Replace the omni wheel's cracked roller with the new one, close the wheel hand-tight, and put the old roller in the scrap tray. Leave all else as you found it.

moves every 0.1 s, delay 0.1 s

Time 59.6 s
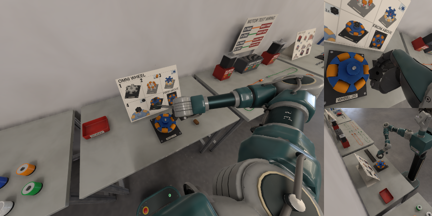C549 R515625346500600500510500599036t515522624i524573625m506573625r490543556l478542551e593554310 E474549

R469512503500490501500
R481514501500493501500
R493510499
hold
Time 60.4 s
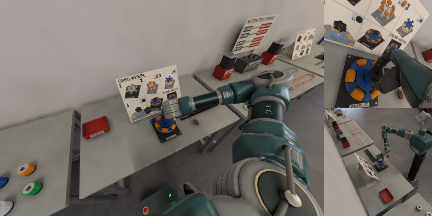C549 R503630348500600500497500600036t515522624i524573625m506573625r490543556l478542551e583555319 E474549

R500506498e501500500
R500504499
R500504498
R500504498501501500500
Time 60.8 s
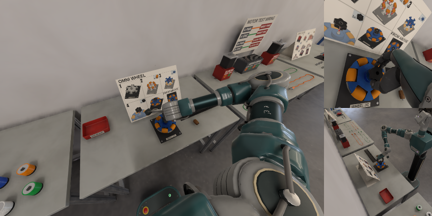C549 R504633347500600500498500600036t515522624i524573625m506573625r490543556l478542551e582556320 E474549

R499502499501507500500t503516496
R499501499500517500500
R499501499500534500500e472503518
R499500499500549500500
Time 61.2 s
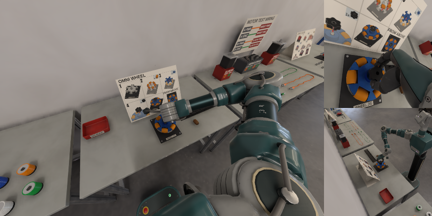C549 R504634348500600500514500599036t515522624i524572625m506573625r490543556l478542551e579557322 E474549

R499500499500557499500
R499500499499558499500e459513516
R499501499499558499500e459498515
R499501499500556499500e463482513
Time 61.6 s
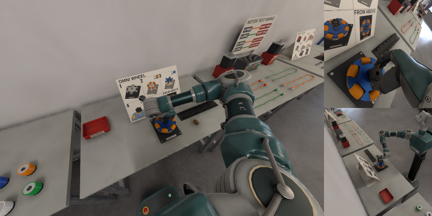C549 R504634347500600500580501560036t515522624i524572625m506573625r490543556l478542551e563562330 E474549

R499500499500547499500e470480509
R500500499500535500500e482486505
R500500499500520500500
hold
